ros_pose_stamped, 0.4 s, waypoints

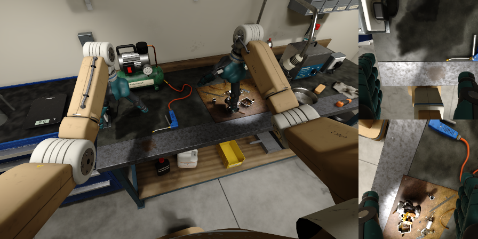R 623 -365 192, 13 13 -98, 92 35 17, 156, tips 0 -96 181, 43 93 184, 14 93 184, -14 93 184, -43 93 184. L 635 83 169, 0 0 -100, 0 -100 0, 156, tips 0 97 180, 43 -93 183, 14 -93 183, -14 -93 183, -43 -93 183. Camera 97 -24 698, 62 -17 -76, -27 -96 0
right_pose: {position: {x: 0.6231, y: -0.3648, z: 0.1925}, orientation: {x: 0.564, y: 0.821, z: 0.089, w: 0.018}}
right_gripper: {position: 0.1564}
right_thumb: {thumb_x: 0.0000, thumb_y: -0.0959, thumb_z: 0.1806}
right_index: {index_x: 0.0427, index_y: 0.0929, index_z: 0.1836}
right_middle: {middle_x: 0.0142, middle_y: 0.0929, middle_z: 0.1836}
right_ring: {ring_x: -0.0142, ring_y: 0.0929, ring_z: 0.1836}
right_little: {little_x: -0.0427, little_y: 0.0929, little_z: 0.1836}
left_pose: {position: {x: 0.6347, y: 0.0834, z: 0.1690}, orientation: {x: -1.000, y: -0.001, z: 0.001, w: 0.001}}
left_gripper: {position: 0.1564}
left_thumb: {thumb_x: 0.0000, thumb_y: 0.0966, thumb_z: 0.1802}
left_index: {index_x: 0.0427, index_y: -0.0934, index_z: 0.1834}
left_middle: {middle_x: 0.0142, middle_y: -0.0934, middle_z: 0.1834}
left_ring: {ring_x: -0.0142, ring_y: -0.0934, ring_z: 0.1834}
left_little: {little_x: -0.0427, little_y: -0.0934, little_z: 0.1834}

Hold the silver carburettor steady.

right_pose: {position: {x: 0.6431, y: -0.4269, z: 0.1859}, orientation: {x: 0.617, y: 0.785, z: 0.048, w: 0.031}}
right_gripper: {position: 0.1402}
right_thumb: {thumb_x: 0.0000, thumb_y: -0.0840, thumb_z: 0.1808}
right_index: {index_x: 0.0427, index_y: 0.0804, index_z: 0.1838}
right_middle: {middle_x: 0.0142, middle_y: 0.0804, middle_z: 0.1838}
right_ring: {ring_x: -0.0142, ring_y: 0.0804, ring_z: 0.1838}
right_little: {little_x: -0.0427, little_y: 0.0804, little_z: 0.1838}
left_pose: {position: {x: 0.6349, y: 0.0833, z: 0.1688}, orientation: {x: -1.000, y: 0.000, z: 0.001, w: 0.000}}
